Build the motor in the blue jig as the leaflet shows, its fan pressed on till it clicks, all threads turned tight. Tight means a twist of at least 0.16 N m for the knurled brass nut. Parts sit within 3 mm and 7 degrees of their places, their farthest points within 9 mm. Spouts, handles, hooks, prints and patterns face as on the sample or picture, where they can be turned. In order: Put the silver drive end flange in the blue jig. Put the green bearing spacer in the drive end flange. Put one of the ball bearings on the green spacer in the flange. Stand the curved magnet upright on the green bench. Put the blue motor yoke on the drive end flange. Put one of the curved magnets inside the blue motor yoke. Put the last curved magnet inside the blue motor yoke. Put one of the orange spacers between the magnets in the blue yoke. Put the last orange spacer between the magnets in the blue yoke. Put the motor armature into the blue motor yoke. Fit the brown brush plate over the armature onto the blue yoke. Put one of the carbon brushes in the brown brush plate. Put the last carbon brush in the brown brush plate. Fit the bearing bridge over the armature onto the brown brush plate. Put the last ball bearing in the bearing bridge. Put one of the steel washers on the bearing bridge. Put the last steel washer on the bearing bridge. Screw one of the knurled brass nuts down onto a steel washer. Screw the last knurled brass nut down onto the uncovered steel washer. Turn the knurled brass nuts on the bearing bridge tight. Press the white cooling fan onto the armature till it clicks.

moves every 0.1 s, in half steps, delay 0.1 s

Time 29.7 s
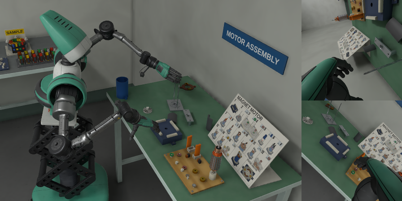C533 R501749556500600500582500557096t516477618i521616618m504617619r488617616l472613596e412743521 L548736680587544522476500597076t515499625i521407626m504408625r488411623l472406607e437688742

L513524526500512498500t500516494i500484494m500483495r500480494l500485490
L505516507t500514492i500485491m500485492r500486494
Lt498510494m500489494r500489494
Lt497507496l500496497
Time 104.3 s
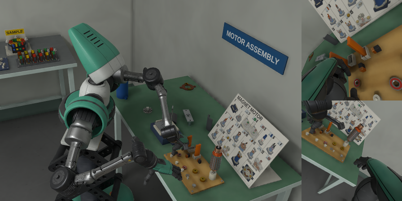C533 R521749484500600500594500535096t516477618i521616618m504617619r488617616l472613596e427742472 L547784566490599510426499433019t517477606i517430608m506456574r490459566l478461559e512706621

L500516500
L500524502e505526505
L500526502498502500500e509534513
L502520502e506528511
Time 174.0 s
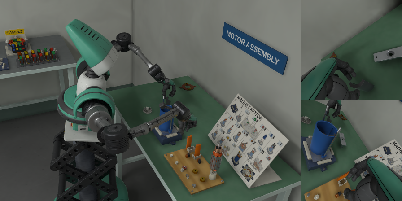C533 R552748567500600499550500587024t515527624i523567626m506567626r490540566l479539559e475703493 L537763670499600500417499444027t515475625i524433626m507433625r490460566l478461559e466699724

Lt500495499i500503500m500502500r500499500l501500500
Lt501486496i499506498m500504498r500500499l500500499
Lt499506502i501495501m500495501r500500501l500500501
Li501495501m500496501
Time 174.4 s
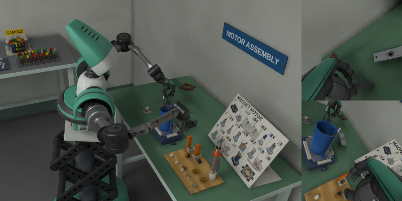C533 R552748567500600499550500587024t515527624i523567626m506567626r490540566l479539559e475702493 L537763670499600500417499444008t516462622i523441624m506439623r490460565l479461559e466700724

Lm500496502r500500501
hold
hold
L500508498
L500518498
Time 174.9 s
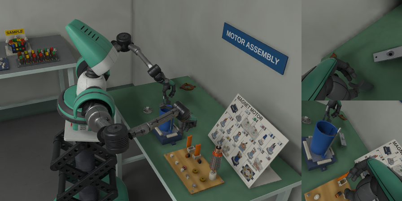C533 R552748567500600499550500587024t515527624i523567626m506567626r490540566l479539559e475702493 L537763670499600500417499444022t515471624i524435625m506435625r490460566l479461559e466699724

L500526498
L500530498
L498524500
L498514500
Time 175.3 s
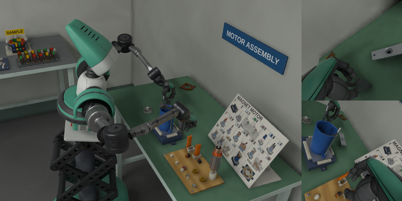C533 R552748567500600499550501587024t515527624i523567626m506567626r490540566l479539559e475702493 L537768670499600500417499444022t515471624i524435625m506435625r490460566l479461559e467701724

Le502494498
hold
hold
hold
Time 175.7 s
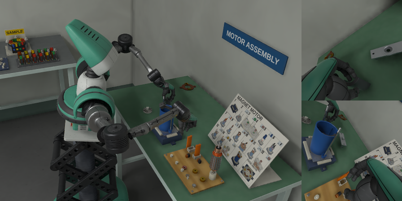C533 R552748567500600499550500587024t515527624i523567626m506567626r490540566l479539559e475702493 L536770670499600500417500444022t515471624i524435625m506435625r490460566l479461559e467701724

Lt500497500i500503500m500503500
Lt500495500i500505500m500505500
Lt500495500i500505500m500505500
Lt500496500i500505500m500505500
Lt500496500i500506500m500505500
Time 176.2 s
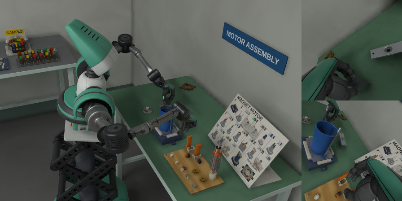C533 R552748567500600499550501587024t515527624i523567626m506567626r490540566l479539559e475702493 L536770670499600500417499444013t515467624i524439626m506439625r490460566l479461559e467701724

Lt500496500i500504500m500505500
Lt501493497i499504498m500503498
Lt503476490i497511495m499510494r500500498l500500498
Lt505462480i496518492m499517490r500500497
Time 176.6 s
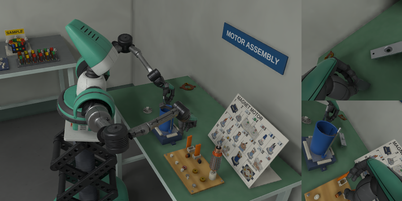C533 R552748567500600499550500587024t515527624i523567626m506567626r490540566l479539559e475702493 L536770670499600500417500444009t515466625i524443626m506443626r490460566l479461559e467701724

Lt506460477i496521490m499520488r500500497l501500497
Lr500500497
Li497521490m496520488r500500497l501499498
Lr500500497l500500498
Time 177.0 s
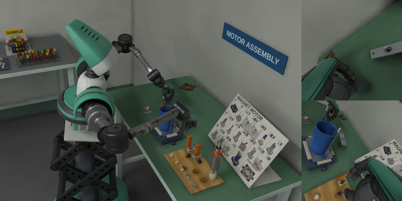C533 R552748567500600499550501587024t515527624i523567626m506567626r490540566l479539559e475702493 L536770670499600500417499444005t515462623i521443625m506443625r490460562l479461556e467701724

Lm499520489r500500497l500500498
hold
L500496500t504462479r500499497l500499498
L500488500
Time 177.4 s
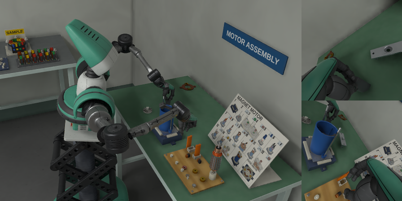C533 R552748567500600499550501587024t515527624i523567626m506567626r490540566l479539559e475702493 L536770670499600500417499444004t516462623i520443625m506443625r490460559l479460554e467701724

L500474500
L500450500r500499499l500499499
L500426500500502500500
L498406500
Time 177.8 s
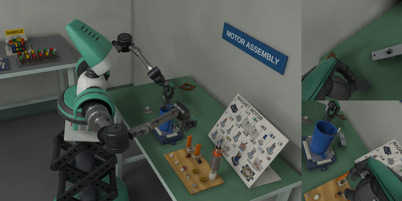C533 R552748567500600499550501587024t515527624i523567626m506567626r490540566l479539559e475702493 L537765670499600500417499444004t516462623i520443625m506443625r490459557l478459552e466699724

L498392498t503463478r499499499l500499499
L500388498
L500388498e488458490
L500390498e489458488
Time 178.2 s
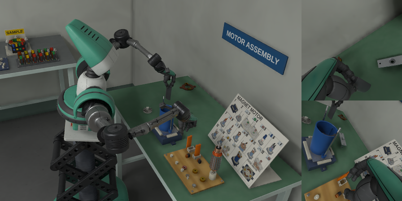C533 R552748567500600499550501587024t515527624i523567626m506567626r490540566l479539559e475702493 L536743670499600500417499444004t516462623i520443625m506443625r490458556l478458551e463693724

L497396493500506500500e491464487
L494420479500518500500t502463479i499523489m499520488r500499500
L493446463500530500500
L493468454500536500500
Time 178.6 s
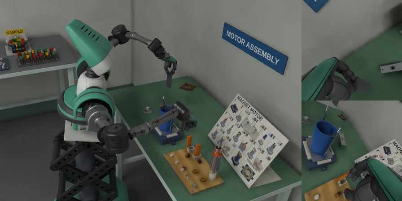C533 R552748567500600499550500587024t515527624i523567626m506567626r490540566l479539559e475702493 L536722668499600500414499449004t515462623i521443625m506443625r490457556l478458551e461685721

L493480453500538500500i498521490
L490486451500538500500
L490486451500538500500
L491486453500538500500i499523489
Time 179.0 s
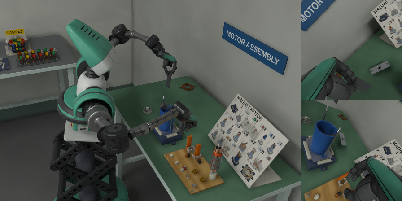C533 R552748567500600499550501587024t515527624i523567626m506567626r490540566l479539559e475702493 L534717657499600500403499475004t515462623i520443625m505443625r490457556l478458551e462685720

L491486453498538500500
L490484451498538500500t502463479i498522489
L490484451498538500500i496518492m500522487
L491484453500538500500i496516493e510496490
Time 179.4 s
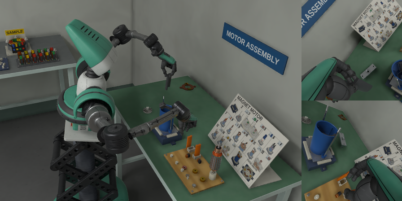C533 R552748567500600499550501587024t515527624i523567626m506567626r490540566l479539559e475702493 L532715647499600500400499503005t514463623i524445625m505442626r490457556l478458551e464685719

L491486453500536500500t504462479i497517492e510496490
L490484451498536500500i498519491e514496487
L491486453498538500500
L491484453500538500500i495515493
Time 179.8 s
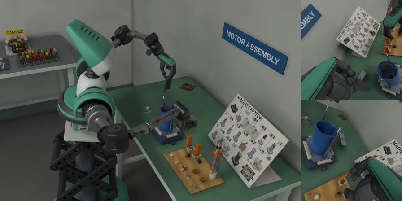C533 R552748567500600499550501587024t515527624i523567626m506567626r490540566l479539559e475703493 L530712637499600500405499531005t513464623i526445625m505442626r490457556l478458551e467684717

L491486453500538500500t508460478i494511495m499523486
L491484453498538500500
L491488453498538500500t510461479i495514494
L491502455498536498500
